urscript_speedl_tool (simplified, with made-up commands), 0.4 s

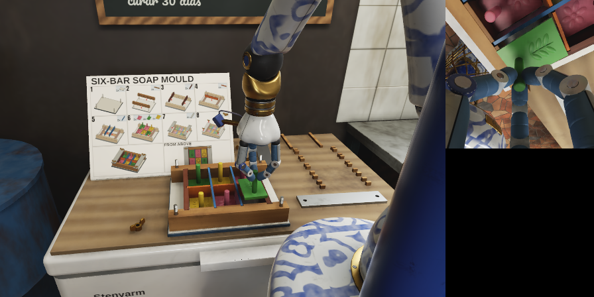R 76 353 558, 0 100 1, 80 -1 61, 6, tips 0 -11 145, 9 5 145, -9 5 145. Base. Camera 1336, 0 46 89, 100 -1 0

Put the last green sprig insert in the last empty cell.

speedl(in_tool([0.004, -0.003, 0.021, 0.02, 0.04, 0.07]), a=5)
rq_move(241)
set_thumb([0.000, 0.000, 0.000])
set_index([0.000, 0.000, 0.000])
set_middle([0.000, 0.000, 0.000])
set_base([0.000, 0.000, 0.000])
